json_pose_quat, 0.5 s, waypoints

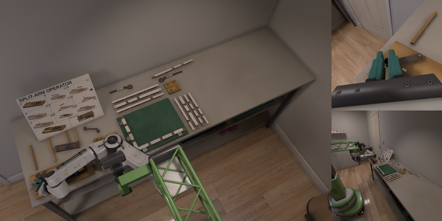R 706 610 920, 59 59 -55, 71 -71 0, 13. Base. Camera 33 221 2460, 44 -25 -86, -45 -89 4
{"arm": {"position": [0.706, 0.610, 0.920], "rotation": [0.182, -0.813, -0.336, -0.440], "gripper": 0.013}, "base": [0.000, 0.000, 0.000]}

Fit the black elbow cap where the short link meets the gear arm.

{"arm": {"position": [0.707, 0.609, 0.915], "rotation": [0.184, -0.812, -0.336, -0.441], "gripper": 0.000}}
